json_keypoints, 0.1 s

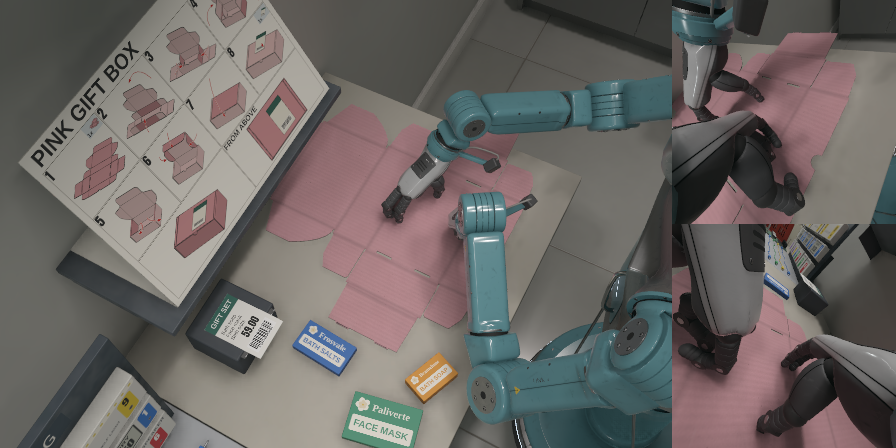R 537 -8 17, 1 0 -100, 51 86 1, 79, tips 13 0 124, 21 91 126, 3 97 125. L 394 23 20, -39 4 -92, -83 42 37, 27, tips 15 -17 107, 16 -75 107, 6 -44 74. Base. Camera 218 701 1377, 28 -39 -88, -87 -49 -7
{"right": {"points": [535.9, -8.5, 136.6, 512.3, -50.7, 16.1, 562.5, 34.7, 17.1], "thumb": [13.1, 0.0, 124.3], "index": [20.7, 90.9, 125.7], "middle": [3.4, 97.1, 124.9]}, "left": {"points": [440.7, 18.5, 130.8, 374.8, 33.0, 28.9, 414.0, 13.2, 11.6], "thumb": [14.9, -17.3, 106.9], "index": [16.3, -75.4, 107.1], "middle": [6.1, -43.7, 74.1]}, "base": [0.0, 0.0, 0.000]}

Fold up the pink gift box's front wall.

{"right": {"points": [533.6, -11.0, 116.0, 512.3, -47.5, -3.9, 554.6, 25.2, -4.0], "thumb": [15.1, 5.0, 124.8], "index": [21.2, 90.4, 125.7], "middle": [4.3, 95.6, 125.0]}, "left": {"points": [442.9, 18.9, 129.9, 375.4, 33.2, 28.9, 415.0, 12.9, 11.0], "thumb": [16.1, -16.9, 106.5], "index": [16.3, -77.2, 107.5], "middle": [6.1, -43.7, 74.0]}, "base": [0.1, 0.0, 0.000]}
